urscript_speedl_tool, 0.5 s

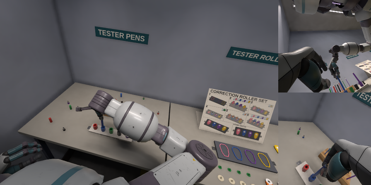R -171 607 555, -1 100 5, -17 -5 98, 0, tips 22 44 153, 24 71 155, 9 56 79. L -418 632 324, 74 26 62, -20 96 -17, 30, tips 22 -33 154, 30 -83 155, 6 -84 154. Base. Camera 1598, 5 60 80, 100 -8 0

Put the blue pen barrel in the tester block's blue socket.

speedl(in_tool([0.000, -0.003, 0.023, 0.00, 0.00, 0.00]), a=5) # right
rq_move(254) # right
set_thumb([0.000, 0.000, 0.000]) # right
set_index([0.000, 0.000, 0.000]) # right
set_middle([0.000, 0.000, 0.000]) # right
speedl(in_tool([0.000, 0.000, 0.000, 0.00, 0.00, 0.00]), a=5) # left
rq_move(191) # left
set_thumb([0.000, 0.000, 0.000]) # left
set_index([0.000, 0.000, 0.000]) # left
set_middle([0.000, 0.000, 0.000]) # left
set_base([0.000, 0.000, 0.000])
